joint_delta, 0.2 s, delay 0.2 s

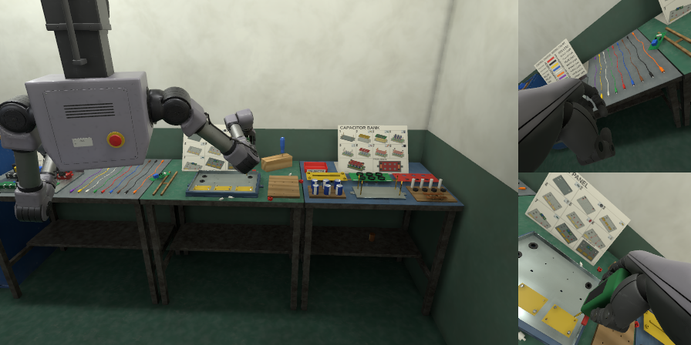R joints 13 43 97 33 -73 19, 533 -523 1028, 0 0 -100, 97 -24 0, 35, tips 15 21 124, 23 71 126, 5 71 125, -13 69 121, -32 65 109. L joints 3 12 124 10 -90 7, 460 310 1007, -1 0 -100, -100 0 1, 9, tips 15 -30 108, 22 -63 110, 5 -44 74, -11 -40 66, -27 -38 59. Torso joints 552. Base. Camera -1051 -267 1599, 90 -19 -40, -21 -98 -1

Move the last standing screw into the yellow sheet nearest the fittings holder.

R436480505458552532485t504544481i498475491m500485494r501493498l500500500 L500498499498501499499t500500500i500501500m500500500r500500500l500501500 B500500500
